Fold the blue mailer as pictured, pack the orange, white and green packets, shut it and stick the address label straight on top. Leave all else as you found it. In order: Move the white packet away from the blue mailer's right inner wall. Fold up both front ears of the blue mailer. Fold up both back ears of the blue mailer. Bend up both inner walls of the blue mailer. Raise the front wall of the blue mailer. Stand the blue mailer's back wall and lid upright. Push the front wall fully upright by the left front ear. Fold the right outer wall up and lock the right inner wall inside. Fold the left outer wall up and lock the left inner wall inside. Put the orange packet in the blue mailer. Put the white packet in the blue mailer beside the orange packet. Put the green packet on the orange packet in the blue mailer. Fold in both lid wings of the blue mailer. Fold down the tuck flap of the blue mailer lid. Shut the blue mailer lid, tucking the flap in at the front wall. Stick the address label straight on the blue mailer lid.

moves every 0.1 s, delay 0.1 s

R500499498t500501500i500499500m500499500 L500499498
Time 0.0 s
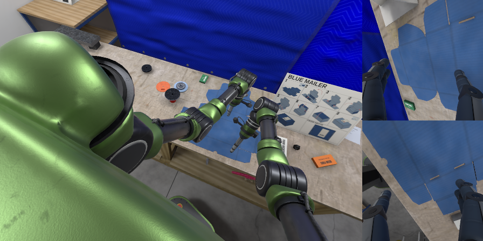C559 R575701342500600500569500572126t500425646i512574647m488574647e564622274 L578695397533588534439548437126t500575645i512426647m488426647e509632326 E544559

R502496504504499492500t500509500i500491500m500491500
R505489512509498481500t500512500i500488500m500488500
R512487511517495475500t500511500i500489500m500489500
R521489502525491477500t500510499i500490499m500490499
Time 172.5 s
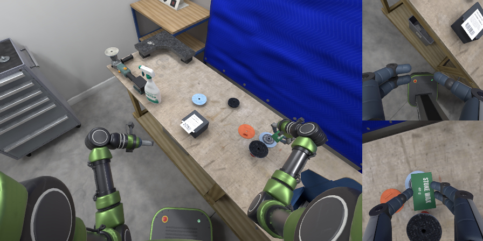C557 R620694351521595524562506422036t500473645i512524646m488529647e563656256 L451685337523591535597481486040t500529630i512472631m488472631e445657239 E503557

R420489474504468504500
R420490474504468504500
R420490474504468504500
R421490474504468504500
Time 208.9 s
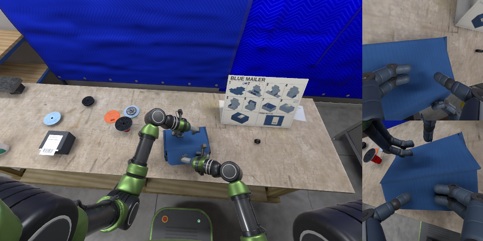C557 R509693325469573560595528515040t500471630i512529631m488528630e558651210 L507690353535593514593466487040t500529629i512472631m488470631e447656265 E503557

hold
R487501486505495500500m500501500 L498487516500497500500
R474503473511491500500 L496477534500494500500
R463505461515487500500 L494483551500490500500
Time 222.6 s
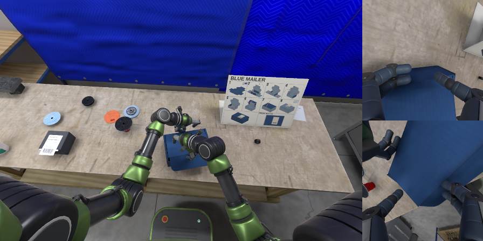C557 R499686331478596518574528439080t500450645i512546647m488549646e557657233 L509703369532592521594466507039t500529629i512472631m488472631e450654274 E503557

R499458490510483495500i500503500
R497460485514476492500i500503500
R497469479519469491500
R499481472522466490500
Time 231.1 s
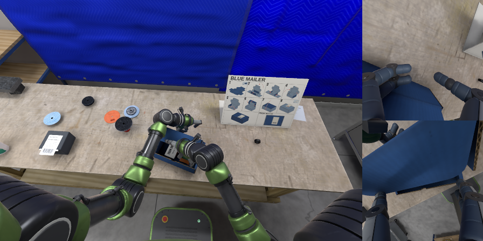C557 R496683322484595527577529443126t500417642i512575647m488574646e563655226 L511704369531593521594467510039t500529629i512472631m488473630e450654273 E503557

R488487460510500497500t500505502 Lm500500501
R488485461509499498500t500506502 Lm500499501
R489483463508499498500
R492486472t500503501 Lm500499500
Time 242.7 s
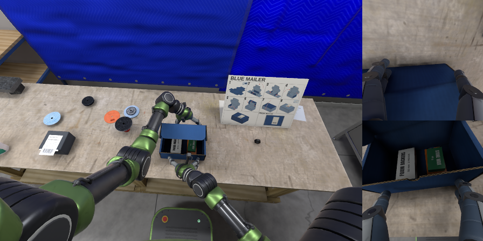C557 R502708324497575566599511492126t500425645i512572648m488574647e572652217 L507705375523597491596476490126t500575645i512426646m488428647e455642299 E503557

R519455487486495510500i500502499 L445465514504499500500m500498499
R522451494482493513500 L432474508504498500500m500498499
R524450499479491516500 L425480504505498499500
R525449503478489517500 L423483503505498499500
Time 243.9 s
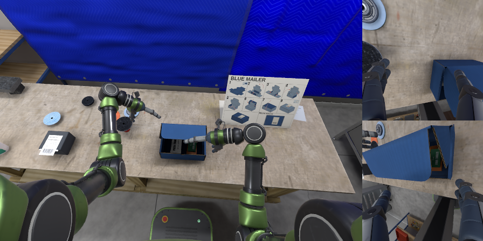C557 R520672331452587512587548498126t500425645i512573647m488574647e552657238 L449688374525597505596475492126t500575645i512426646m488426647e435647291 E503557

R500501551498499501500 L500498426500500501500
R492504539 L508499443
R484506523 L516499465
R479506509 L520500484
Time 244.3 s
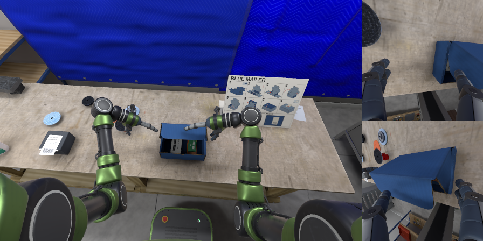C557 R519673346451586509587550498126t500425645i512573647m488574647e554656258 L449687354524597506597476492126t500575645i512426646m488426647e437655270 E503557

R479506502 L520502492
R485507496 L514506493
R491510492 L508509490
R495514488i500499500 L504514488t500502499
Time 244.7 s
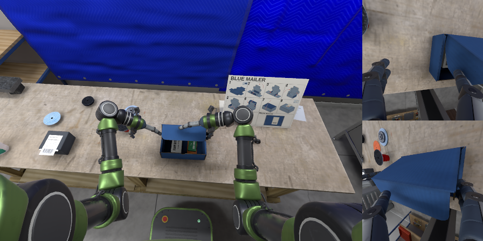C557 R514675346451587509587549498126t500425645i512575646m488575646e553656257 L454688352524597505597476491126t500573646i512426646m488426647e439656267 E503557

R498517487 L501517487
R499520487m500498501 L500520487t500503499
R500522488i500497501 L499521488
R500522490 L499521490t500503499
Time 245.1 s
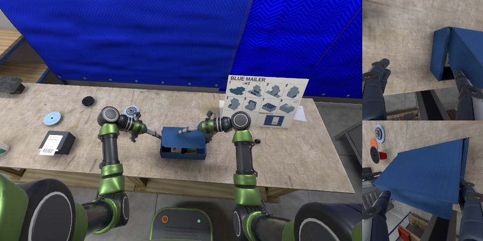C557 R513680343451587509587549498126t500425645i512576646m488575646e553657253 L454694348525597505597476492126t500574646i512426646m488426647e440656263 E503557

R501520491 L498520492t500503499
R501514494i500497502m500498501 L499515494
hold
Ri500497501 L500503498
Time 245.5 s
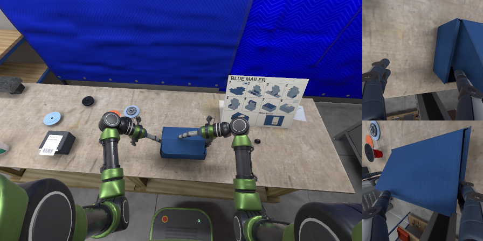C557 R513686341451587509587549498126t500425645i512575647m488574647e553657250 L454700346525597505597476492126t500576645i512426646m488426647e440657260 E503557

Ri500497501
Ri500497501m500498500
hold
R500499497 L499496500
R503495488 L495481506
R506491476 L491463513t500500499
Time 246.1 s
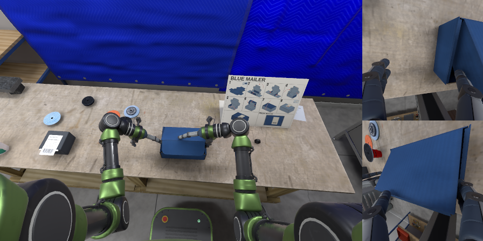C557 R513686341451587509587549498126t500425645i512574647m488573647e553657249 L454700346525597505597476492126t500576645i512426646m488426647e440657260 E503557

R507488467 L497453521501503498500
R506488462500500499500m500501500 L508453526501506495500t500501499
R502491459500501498500i500501500 L524466530502511491500
R497495459500501496500i500502499 L537481533503515487500t500500501
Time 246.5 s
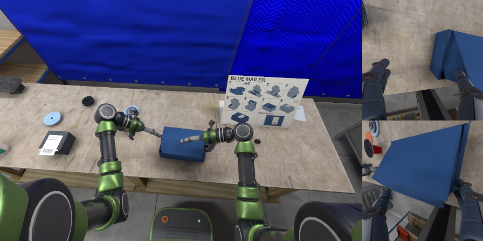C557 R515683331451587510587549498126t500425645i512572648m488573647e552657239 L453687352527596505596473488126t500576645i512426646m488426647e438655270 E503557

R491500462499502493500 L548495535504519484500t500499501
R486505468499502489500 L553505535505521482500
R482511477499503484500 L557511533505521482500
R478515486499504479500 L559515530505520482500
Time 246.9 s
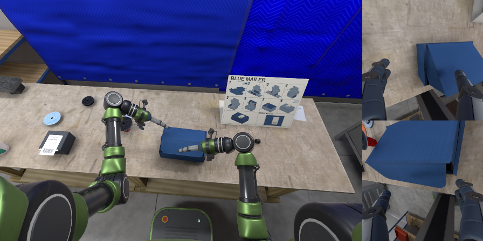C557 R513683321457590510590544496126t500425645i512574647m488574647e553656230 L466684362541591502588461472126t500576645i512426646m488426647e438652281 E503557

R475518492499504477500 L562516522505517485500
R474519495500505476500 L564516514504514488500
R474519496500505476500 L566516502503509492500
R475519497500505476500 L564516493502505496500
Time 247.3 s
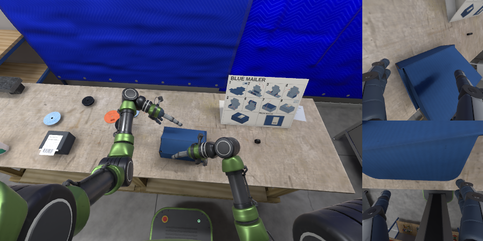C557 R507688318479597510597521492126t500425645i512574647m488574647e556656229 L485689370556583496573449454126t500575645i512426646m488426647e442646294 E503557

R481515501501503483500 L548514486503505501500
R489510505501502490500 L528512483504507505500
R495506505 L512508484505508507500
L505506487504506508500
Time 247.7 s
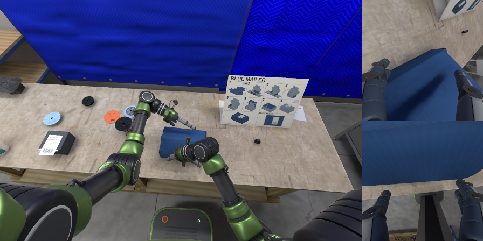C557 R501694318501599510599501487126t500425645i512574647m488574647e557657235 L501694367557582494568449447126t500575645i512426646m488426647e447646294 E503557

R500501501
L501501495502502503500
hold
hold
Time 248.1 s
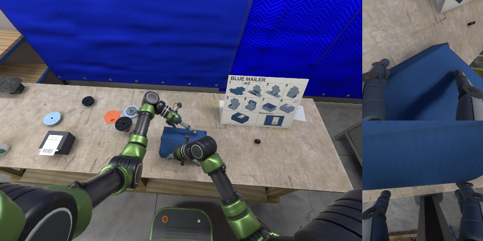C557 R501695319502599510599500487126t500425645i512574647m488574647e556657236 L502696364551586495568456442126t500575645i512426646m488426647e449647292 E503557

L500500499500500500500
hold
hold
R497501503501500500500 L500499499
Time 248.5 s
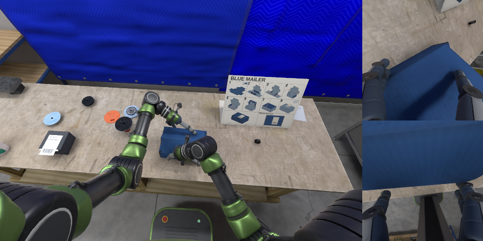C557 R501694319502599510599500487126t500425645i512574647m488574647e556657236 L502696364550586495568456441126t500575645i512426646m488426647e449647292 E503557

R494502506502500500500
R493505511504500499500
R493507515505500499500
R495510517507500499500
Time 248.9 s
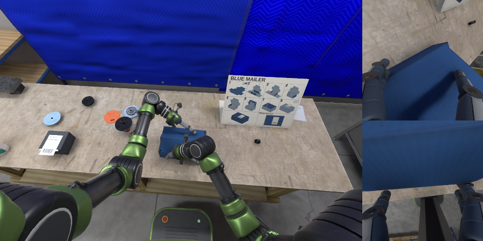C557 R499695322502599513599500487126t500425645i512575646m488574647e556657237 L502696364550586495568456441126t500575645i512426646m488425646e449647292 E503557

R497511518509500499500
R499511516510500499500i500498501 Lm500502501
R500509514511499499500
R500506509509499499500i500497501 Lm500503502
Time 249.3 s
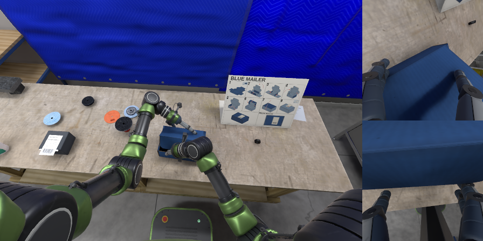C557 R498699327503598521599500487126t500425645i512576646m488574647e555657238 L502696364550586495568457441126t500575645i512426646m488424646e449647292 E503557

Ri500496502 Lm500504502
Lm500505502
Ri500496502 Lm500506502
Ri500495502
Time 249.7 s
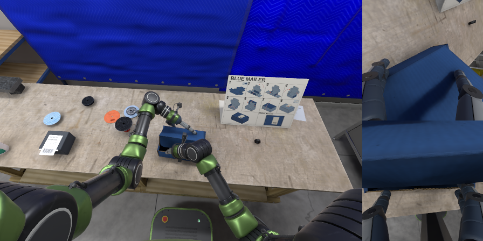C557 R498700329504596527599500487126t500425645i512576646m488574647e556657237 L502696364550586495568457441126t500575645i512426646m488424646e449647292 E503557

Lm500505502
Ri500495502 Lm500505502
L500499498500500500500
L501500497501503501500
L501501496501505502500m500505502
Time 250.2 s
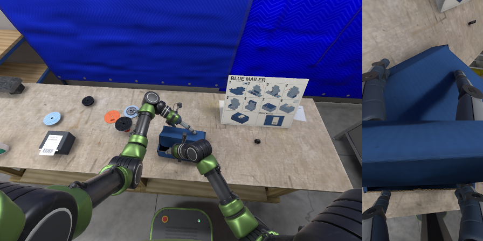C557 R498700329504596527599500487126t500425645i512574647m488574647e556657237 L502696364550586495568457441126t500575645i512426646m488425646e449647292 E503557

L501502496502506503500m500506502
R500499499501500500500 L501502496502506504500
R499500498505500499500 L500503495503505504500
R499500496511499499500 L500504494504506505500m500500501
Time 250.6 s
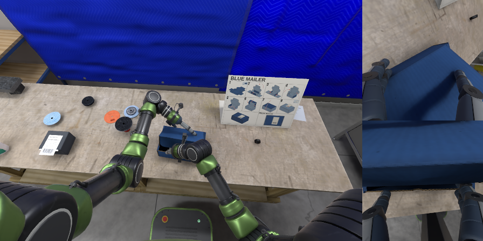C557 R498700329504596528599500486126t500425645i512573647m488574647e556657237 L502696364548588494566459437126t500576645i512426646m488430648e450646293 E503557

R498502494517499498500 L500505493504506505500m500497499
R498502493522498497500 L500506493505506506500m500496499
R499503494525498496500i500499500 L500507492505506507500t500497501
R499502496526498495500t500501501 L500508492506507508500m500498499
